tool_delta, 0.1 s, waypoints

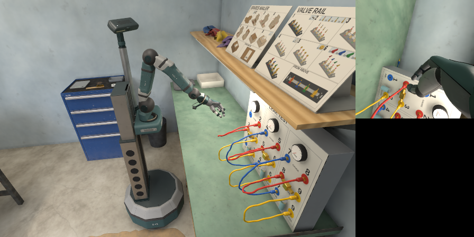R 255 661 1104, 47 59 -66, 79 6 61, 5, tips 15 33 123, 16 62 124, 6 43 73. Base. Camera 909, -3 52 86, 100 6 0

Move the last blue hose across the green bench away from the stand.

R518595582503498502510t499493502i499506501m500500501 B500500500
